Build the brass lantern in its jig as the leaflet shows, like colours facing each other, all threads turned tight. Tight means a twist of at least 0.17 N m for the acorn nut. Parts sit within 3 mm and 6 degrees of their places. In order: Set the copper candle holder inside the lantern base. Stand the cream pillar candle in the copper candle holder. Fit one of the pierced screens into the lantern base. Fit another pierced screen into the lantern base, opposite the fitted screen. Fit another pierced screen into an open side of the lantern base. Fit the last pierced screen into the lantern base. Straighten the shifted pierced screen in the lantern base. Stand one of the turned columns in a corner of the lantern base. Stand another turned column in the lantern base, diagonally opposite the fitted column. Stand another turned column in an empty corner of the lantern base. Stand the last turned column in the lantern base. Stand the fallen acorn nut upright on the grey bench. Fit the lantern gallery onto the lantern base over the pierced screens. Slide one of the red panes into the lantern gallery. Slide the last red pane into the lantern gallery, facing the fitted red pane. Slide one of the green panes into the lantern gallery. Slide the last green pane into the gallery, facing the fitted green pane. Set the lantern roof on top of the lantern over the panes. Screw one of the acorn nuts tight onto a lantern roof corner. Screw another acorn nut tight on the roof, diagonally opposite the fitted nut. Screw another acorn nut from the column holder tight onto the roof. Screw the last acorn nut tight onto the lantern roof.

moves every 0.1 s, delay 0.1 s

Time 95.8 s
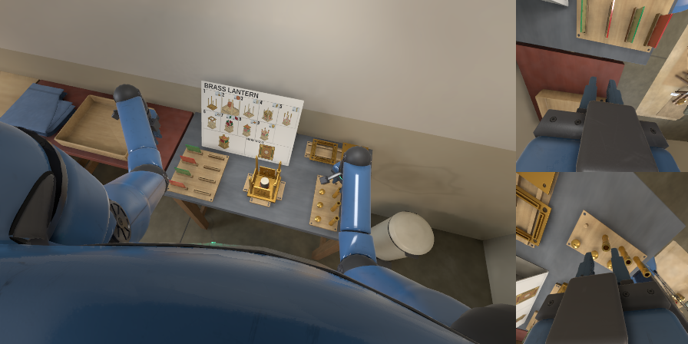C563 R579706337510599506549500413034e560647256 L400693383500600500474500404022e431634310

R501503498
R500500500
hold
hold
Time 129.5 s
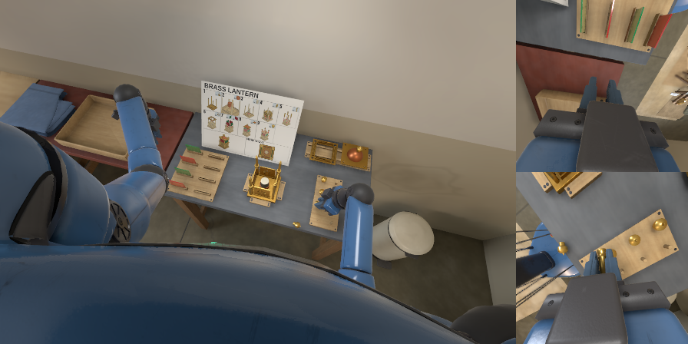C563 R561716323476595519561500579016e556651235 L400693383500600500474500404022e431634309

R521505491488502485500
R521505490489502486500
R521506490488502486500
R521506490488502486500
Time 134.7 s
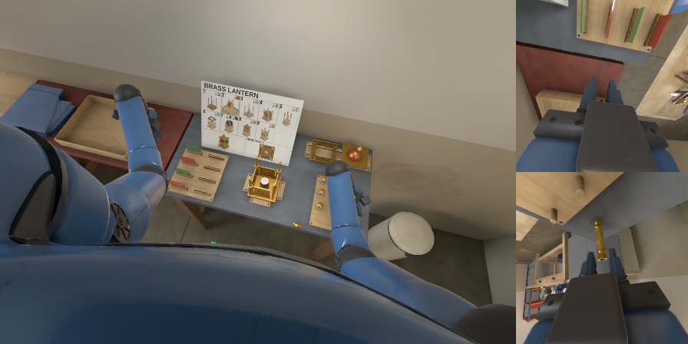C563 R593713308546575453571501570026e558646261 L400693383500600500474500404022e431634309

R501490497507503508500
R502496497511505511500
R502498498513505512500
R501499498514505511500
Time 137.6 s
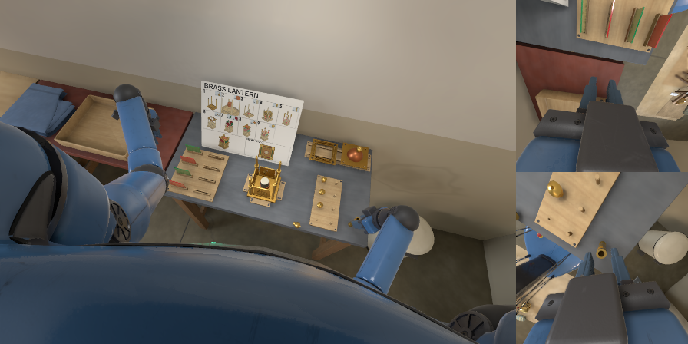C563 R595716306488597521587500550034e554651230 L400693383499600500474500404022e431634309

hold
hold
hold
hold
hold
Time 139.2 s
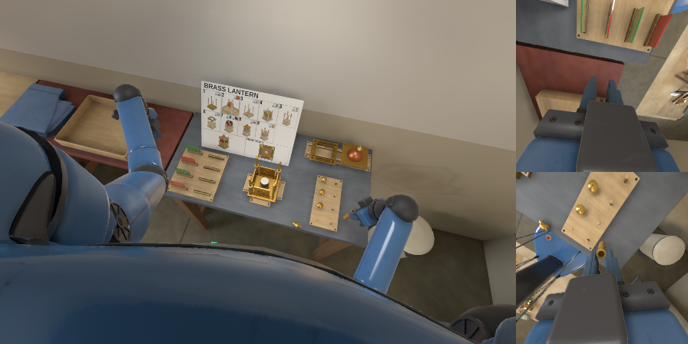C563 R583699309487596523587500550017e552650226 L400693383499600500474500404022e431634309

R458466514503500502500
R458467514
R457468514502500502500
R456470514502500502500
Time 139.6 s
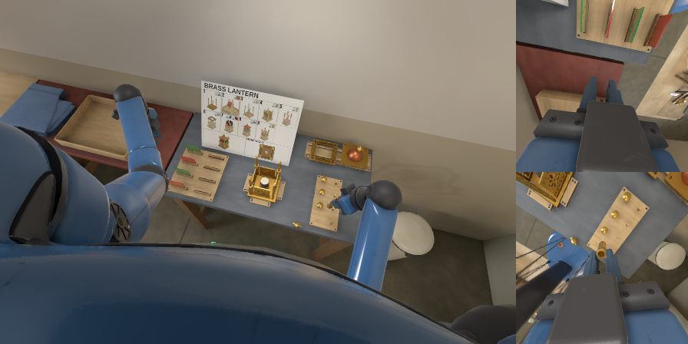C563 R565685315486596526587499550017e554650226 L400693383499600500474500404022e431634309

R454473515502500502500
R452476515503499502500
R451482516503499502500
R449489517502500502500
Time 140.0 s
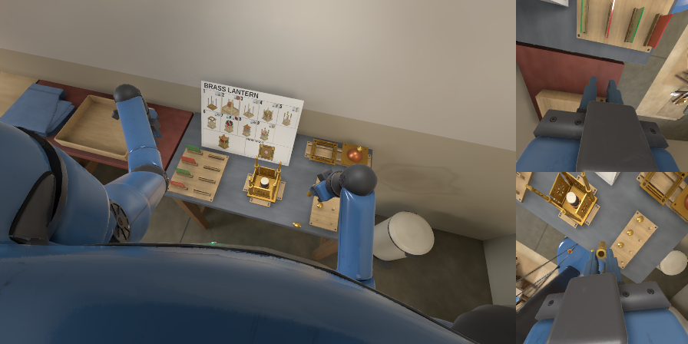C563 R545672321484594529587499550017e555651232 L400693383499600500474500404022e431634309

R450495517502500502500
R454500515502500502500
R467506511502500502500
R482509506
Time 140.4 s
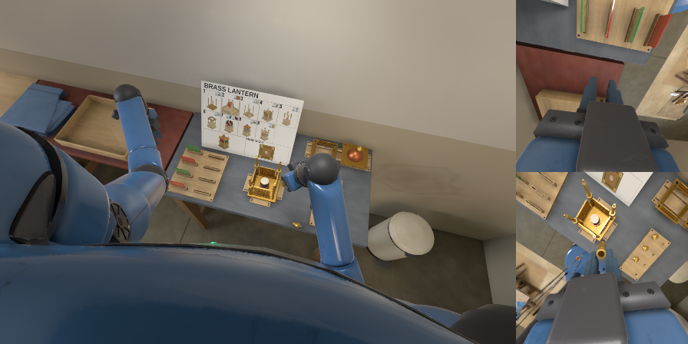C563 R523670328482593532587500550017e553650241 L400693383499600500474500404022e431634309

R493506502
hold
hold
hold
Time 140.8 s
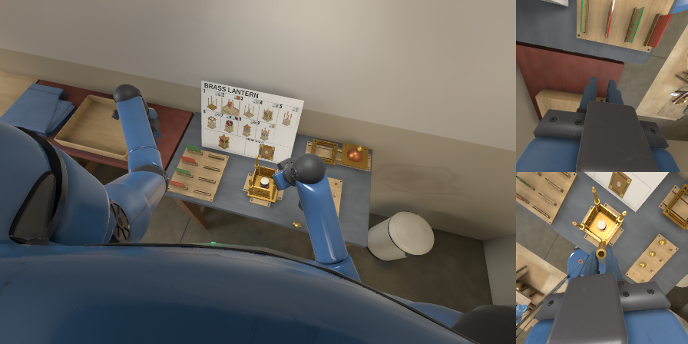C563 R518672330481592533587500550017e552650241 L400693383499600500474500404022e431634309

hold
hold
R500500500
hold
hold
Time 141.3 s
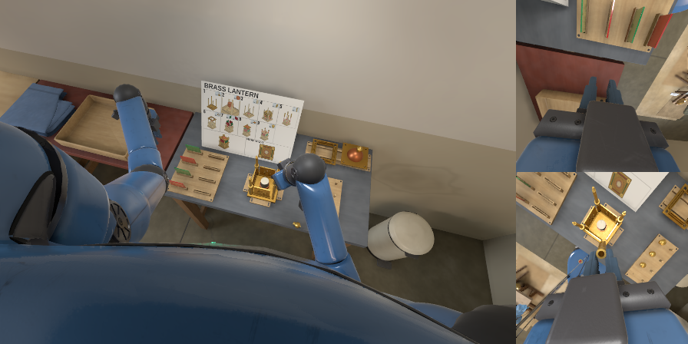C563 R518673330481593533587500550017e553650241 L400693383500600500474500404022e431634309

hold
R500502500
R500504500
R500505499
R500505499
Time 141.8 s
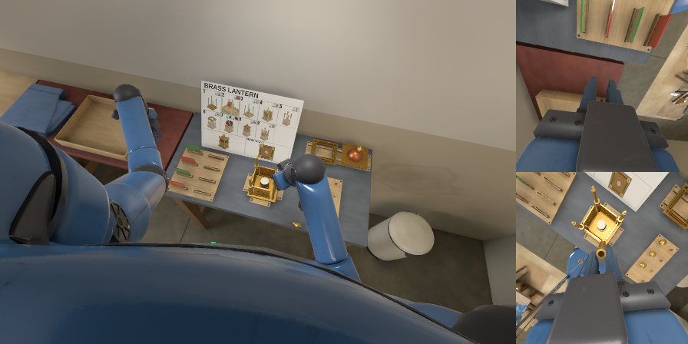C563 R518674330481593533587500550017e553650241 L400693383499600500474500404022e431634309

R500505499501500499500
R500505499
R500504500500500500500
R499504501
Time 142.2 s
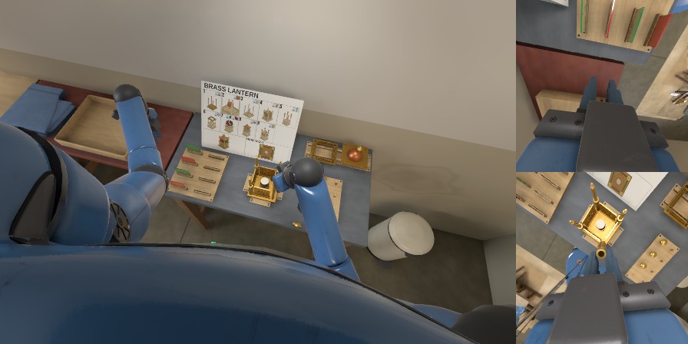C563 R518676330482592533587499550017e553650240 L400693383499600500474500404022e431634309

R499503502498500499500
R499504502497500498500
R499504502497500499500
hold
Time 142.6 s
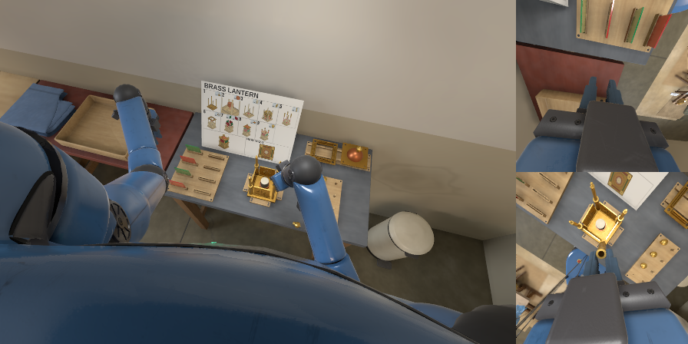C563 R518677331483593532587499550017e552650242 L400693383499600500474500404022e431634310

R500504500
hold
hold
R501503500501500500500
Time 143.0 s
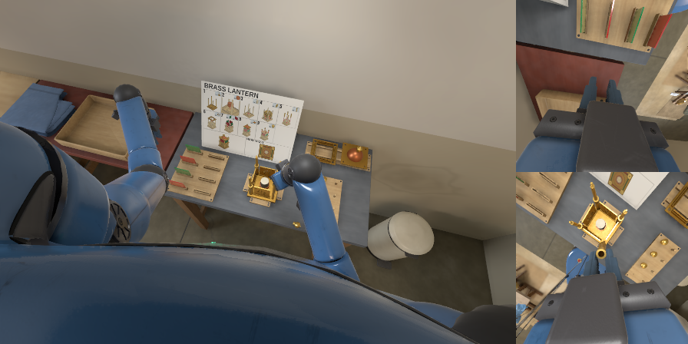C563 R518677331482593531587500550017e552650242 L400693383499600500474500404022e431634309

R501501500502500501500
hold
R499501500
R499501499
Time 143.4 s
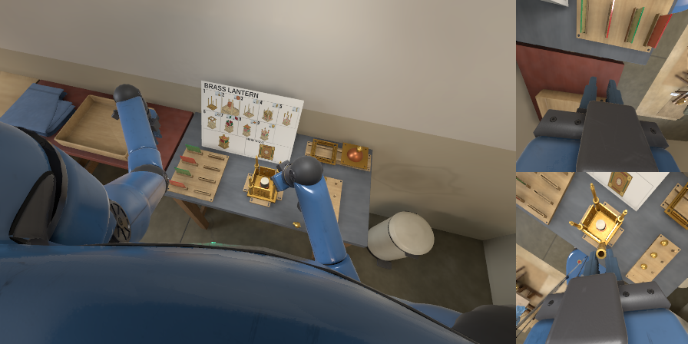C563 R518677331482593533587500550017e553650241 L400693383499600500474500404022e431634309

R499501498
R500501497
hold
R501501499
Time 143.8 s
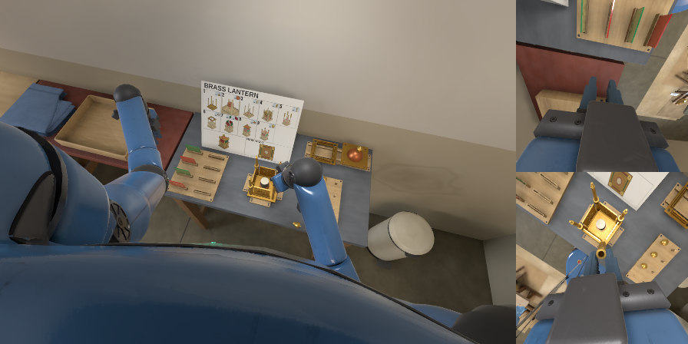C563 R518677330482593533587499550017e553650240 L400693383499600500474500404022e431634309

R502501500
R502501501500500500500
R501501502
R500501502
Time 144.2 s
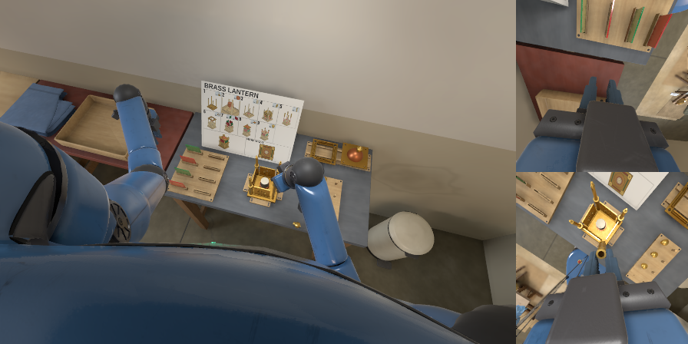C563 R518677330481593533587500550017e553650240 L400693383500600500474500404022e431634309

R499501502
hold
R499501501
R499501500
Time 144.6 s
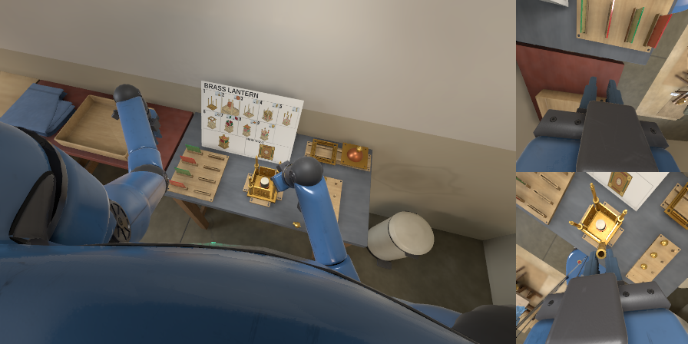C563 R518677331481593533587499550017e553650240 L400693383499600500474500404022e431634309

R500502499
R500501500499500499500
R499500501497500498500
hold
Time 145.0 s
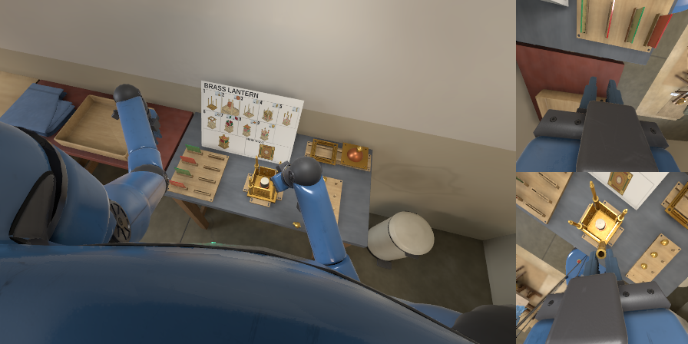C563 R518678331483593532587499550016e553650240 L400693383499600500474500404022e431634309

R500500500
hold
hold
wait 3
R499504502497500498500
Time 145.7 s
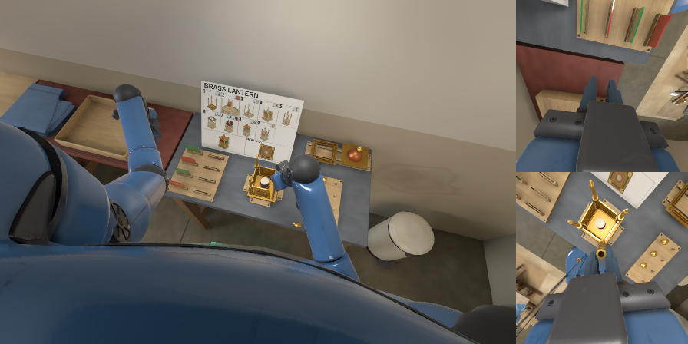C563 R518678331483594530587499550016e552650242 L400693383499600500474500404022e431634309

R497509504494500497500
R497515504493500497500
R498523503495500497500
R499533501
